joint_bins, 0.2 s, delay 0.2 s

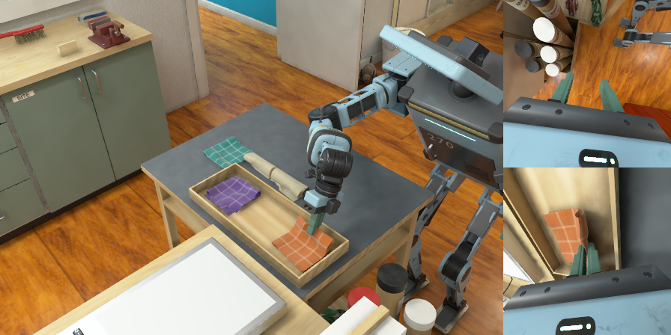R joints 118 12 -70 68 59 -91 141, 694 -72 900, 39 0 -92, -92 0 -39, 5. L joints 139 69 -77 112 -66 106 -41, 432 330 1011, -1 -17 -99, -100 1 1, 49. Torso joints 308. Base. Camera 1407 593 1890, -48 -62 -62, -76 65 -6

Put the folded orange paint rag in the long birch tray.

126 127 128 126 129 128 127 12 128 128 128 128 128 128 128 114 128 128 128 128
